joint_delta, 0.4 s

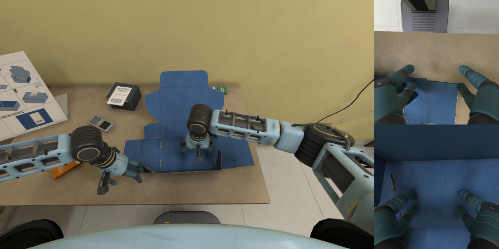R joints 56 25 -83 102 58 -89 -16, 388 -36 16, 1 0 -100, -3 100 0, 78, tips 19 -47 131, 19 47 131, -19 47 131, -19 -46 131. L joints 53 76 -85 137 69 -71 -26, 279 212 42, -8 -14 -99, -4 99 -14, 77, tips 19 47 131, 19 -47 131, -19 -47 131, -19 47 131. Torso joints 673. Base. Head 0 56. Camera 121 2 601, 56 0 -83, 0 -100 0

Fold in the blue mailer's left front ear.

R493502496492497512494499t500500500i500500500m500500500r500499500 L516410514437482478524499i500500500m500500500r500500500 T499 B500500500
